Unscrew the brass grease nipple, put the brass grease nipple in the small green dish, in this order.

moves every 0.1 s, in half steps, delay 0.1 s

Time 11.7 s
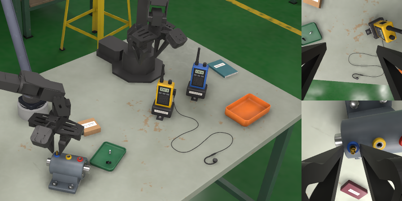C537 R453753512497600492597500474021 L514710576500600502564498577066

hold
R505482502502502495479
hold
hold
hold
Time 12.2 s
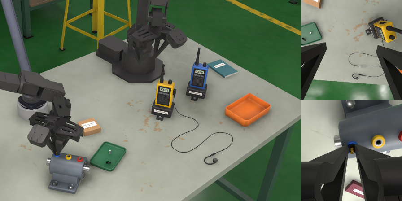C537 R454753511498600492595500470006 L514710576500600502564498577066

hold
hold
R504482503503492496500
R504482503502456499500
R504482503502412503500
R505482504503378505500
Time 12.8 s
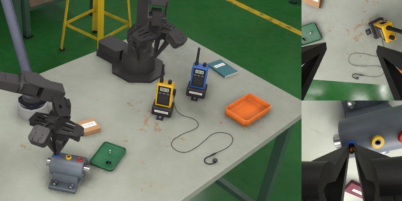C537 R454753511498600492597500475006 L514710576500600502564498577066

R505482504504362507500
R505482504502358508500
R505482504502358508500
R505482504503358510500
R505482504503358510500
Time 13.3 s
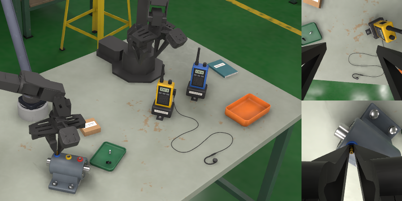C537 R454753511499600492579506561006 L514710576500600502564498577066

R505482504503358510500
R503482505502358508500
R503482505502358508500
R502480503502356508500
R502482503500356509500
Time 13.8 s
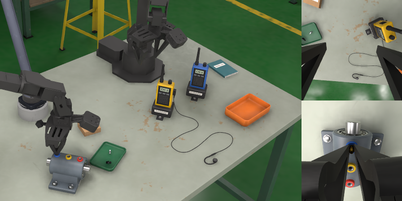C537 R455753512499600492491508599006 L514710576500600502564498577066

R502482503500358509500
R500482504500358509500
R500480504502358508500
R499480503502356508500
R499480503502356508500
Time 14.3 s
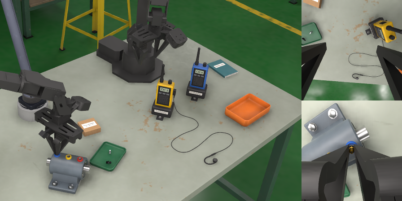C537 R454753513498600492411502546006 L514710576500600502564498577066

R499480503502358508500
R500480500502358508500
R500480500502358508500
R500480500504356507500
R502480499504356507500
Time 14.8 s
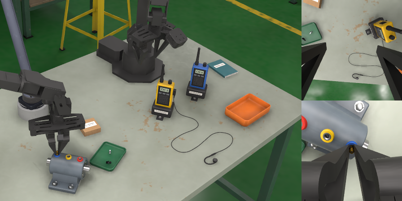C537 R454753513497600492414494450006 L514710576500600502564498577066

R502482499504358507500
R502482499504358507500
R502482499505366504500
R503482501504402503500
R503482501503444498515
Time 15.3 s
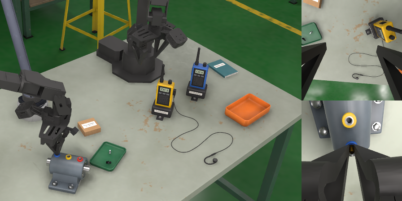C537 R453753512497600491496491400006 L514710576500600502564498577066

hold
hold
hold
R503480501503508494500
R503480501501544490500
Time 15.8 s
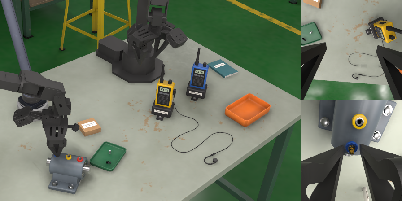C537 R453753512497600491520492402021 L514710576500600502564498577066

R503480501502588487500
R504480500500622484500
R504480500500638484500
R506480499499642482500
R506480499499644482500
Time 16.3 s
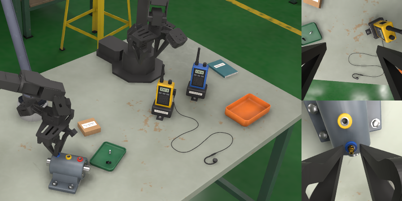C537 R453753512497600491464491407021 L514710576500600502564498577066

R506480499499644482500
R506480499499642482500
R506480499499642482500
R506480499499642482500
R506480499500644484500
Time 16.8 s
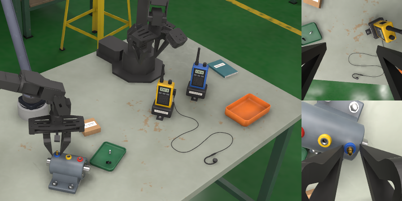C537 R453753512497600491402496481021 L514710576500600502564498577066

R506480499500644484500
R506480499500644484500
R507482501499644482500
R507482501499642482500
R507482501499642482500
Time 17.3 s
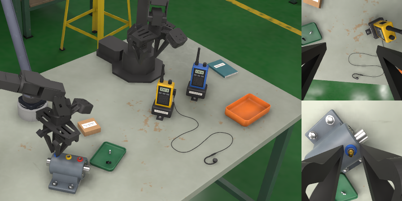C537 R453753512497600491431504573021 L514710576500600502564498577066

R507482501499642482500
R506482499499642482500
R506482499499644482500
R506482499499644482500
R506480499499644482500
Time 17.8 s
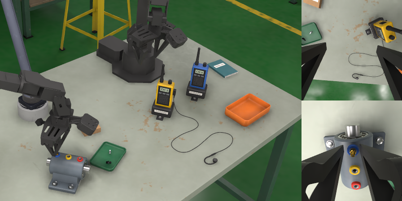C537 R453753512497600491524509597021 L514710576500600502564498577066

R506480499499642482500
R507480501499642482500
R507480501499642482500
R507480501499642482500
R507480501500636484500
